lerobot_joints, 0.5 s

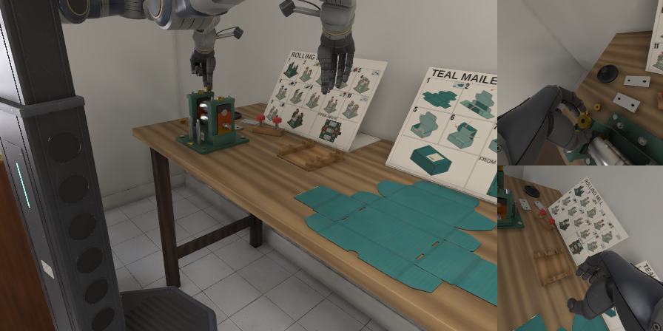R joints 106 99 -90 115 108 -50 -16, 375 -374 247, 0 0 -100, 94 35 0, 44, tips 15 17 124, 22 76 126, 4 76 126, -13 76 121, -27 78 109. L joints 16 89 -99 98 60 -106 130, 470 89 179, 1 1 -100, -65 -76 -1, 31, tips 15 -24 125, 24 -70 126, 7 -70 125, -10 -40 66, -21 -39 60. Torso joints 589. Base. Camera -405 -717 411, 74 54 -41, 59 -81 0
{"right_j1.pos": 106.3, "right_j2.pos": 99.4, "right_j3.pos": -89.9, "right_j4.pos": 114.9, "right_j5.pos": 107.9, "right_j6.pos": -50.0, "right_j7.pos": -15.9, "right_grip.pos": 45, "right_thumb_x.pos": 15.0, "right_thumb_y.pos": 17.5, "right_thumb_z.pos": 124.2, "right_index_x.pos": 21.5, "right_index_y.pos": 76.0, "right_index_z.pos": 125.7, "right_middle_x.pos": 4.1, "right_middle_y.pos": 76.1, "right_middle_z.pos": 125.7, "right_ring_x.pos": -12.7, "right_ring_y.pos": 76.3, "right_ring_z.pos": 121.2, "right_little_x.pos": -27.4, "right_little_y.pos": 78.3, "right_little_z.pos": 109.0, "left_j1.pos": 15.8, "left_j2.pos": 89.5, "left_j3.pos": -98.7, "left_j4.pos": 98.5, "left_j5.pos": 59.9, "left_j6.pos": -106.5, "left_j7.pos": 130.0, "left_grip.pos": 32, "left_thumb_x.pos": 14.9, "left_thumb_y.pos": -23.9, "left_thumb_z.pos": 124.6, "left_index_x.pos": 24.1, "left_index_y.pos": -70.2, "left_index_z.pos": 126.0, "left_middle_x.pos": 6.7, "left_middle_y.pos": -69.7, "left_middle_z.pos": 125.1, "left_ring_x.pos": -9.8, "left_ring_y.pos": -39.8, "left_ring_z.pos": 65.8, "left_little_x.pos": -21.0, "left_little_y.pos": -39.3, "left_little_z.pos": 59.5, "t1.pos": 589.1, "forward.pos": 0.0, "left.pos": 0.0, "turn_left.pos": 0.0}

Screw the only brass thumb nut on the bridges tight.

{"right_j1.pos": 106.2, "right_j2.pos": 99.3, "right_j3.pos": -90.0, "right_j4.pos": 114.8, "right_j5.pos": 107.9, "right_j6.pos": -49.9, "right_j7.pos": -16.0, "right_grip.pos": 45, "right_thumb_x.pos": 15.2, "right_thumb_y.pos": 17.3, "right_thumb_z.pos": 124.2, "right_index_x.pos": 21.5, "right_index_y.pos": 76.7, "right_index_z.pos": 125.6, "right_middle_x.pos": 4.2, "right_middle_y.pos": 76.2, "right_middle_z.pos": 125.7, "right_ring_x.pos": -12.6, "right_ring_y.pos": 76.3, "right_ring_z.pos": 121.2, "right_little_x.pos": -27.4, "right_little_y.pos": 78.4, "right_little_z.pos": 109.0, "left_j1.pos": 15.8, "left_j2.pos": 89.5, "left_j3.pos": -98.9, "left_j4.pos": 98.3, "left_j5.pos": 60.2, "left_j6.pos": -106.2, "left_j7.pos": 130.3, "left_grip.pos": 20, "left_thumb_x.pos": 14.9, "left_thumb_y.pos": -29.9, "left_thumb_z.pos": 124.6, "left_index_x.pos": 24.1, "left_index_y.pos": -63.2, "left_index_z.pos": 125.0, "left_middle_x.pos": 6.7, "left_middle_y.pos": -64.7, "left_middle_z.pos": 125.1, "left_ring_x.pos": -9.8, "left_ring_y.pos": -39.9, "left_ring_z.pos": 65.2, "left_little_x.pos": -21.6, "left_little_y.pos": -39.5, "left_little_z.pos": 59.4, "t1.pos": 589.4, "forward.pos": 0.0, "left.pos": 0.0, "turn_left.pos": 0.0}
